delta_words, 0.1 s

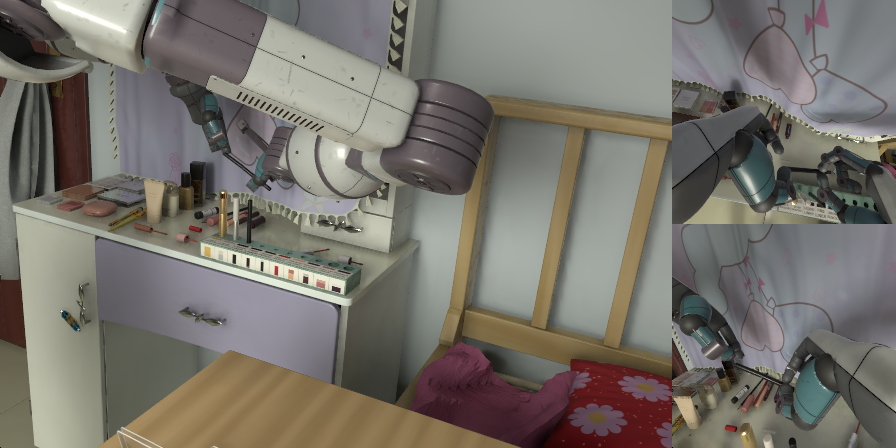R -134 403 1398, -51 71 49, 47 -25 85, 0, tips 24 47 133, 27 68 135, 9 56 79. L -212 350 1434, 46 76 -46, -2 -51 -86, 12, tips 24 -35 134, 26 -81 136, 9 -55 93. Base. Camera 551, 3 33 94, 100 -8 0

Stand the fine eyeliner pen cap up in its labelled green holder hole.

R right 0t500505498i502491493m500500500 L left 2 up 1 near 1 ccw 11 tipright 16 open 1t500500500i500500500m500500500 B500500500
